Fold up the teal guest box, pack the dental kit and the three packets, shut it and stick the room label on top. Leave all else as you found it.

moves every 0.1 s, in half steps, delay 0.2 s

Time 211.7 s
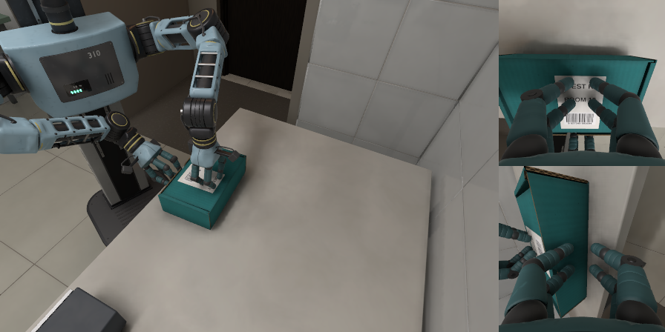C546 R449663392572562471443578525023t519481631i519520631m481519631r481481631e365595357 L479650380504600498461499408022t518519631i519480631m481482630r481518630e475578456

L484510510i500497501m500493503
L473512514500500497500
L463512516t500501500i500503499m500493503r500506502
L459512518t500497499i500504499r500505502
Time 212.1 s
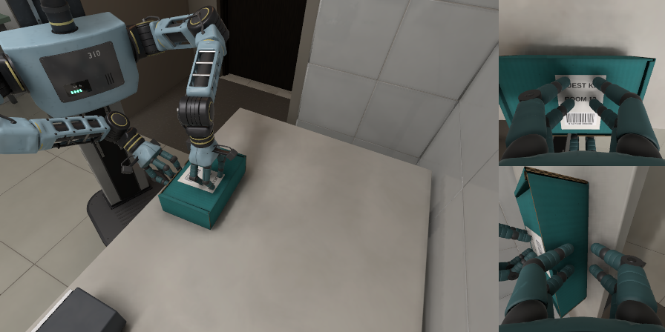C546 R449663392572562471443578525023t518481631i519520631m481519631r481480631e365595357 L478649380507600496461499408031t518523632i519476632m481481631r481520631e475577457

Rt500497501 L458514519i500505499r500504502
Rt501497501 L460514519t500497499r500503502
L460514519t500498499r500502501
L469518515m500496501r500501501
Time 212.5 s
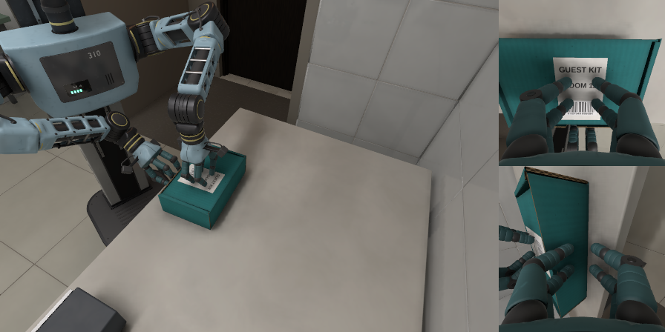C546 R449663392572562470443578525023t518481631i519520631m481519631r481481631e365595357 L473649382508600496461500408027t518522632i519478631m481479632r481523632e475575458

L478522510502500501500r500500501
Lm500497501
Rt500496500 L493522505r500499501
Lm500498501r500499500
